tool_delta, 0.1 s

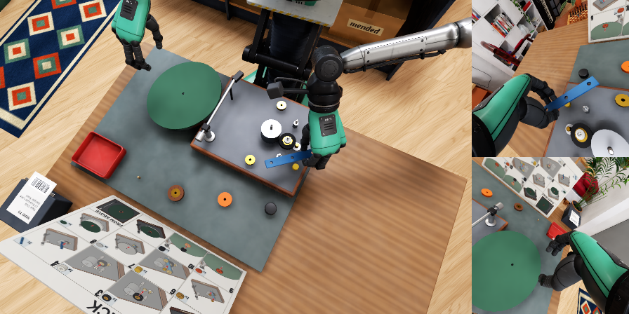R -239 538 435, 0 100 1, -47 1 -88, 48, tips 15 15 125, 24 79 126, 7 79 125, -10 40 66, -21 39 59. L 129 623 202, -11 99 -4, -25 1 97, 15, tips 16 -32 124, 24 -62 125, 7 -62 125, -10 -43 56, -22 -42 51. Base. Camera 1588, -6 95 30, 100 6 0

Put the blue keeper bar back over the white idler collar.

R500500500500500500501t500500500i500500500m500501500r500500499l500500500 L499517500501500482485t501482495i499508497m499508497r500500500l500500500 B500500500
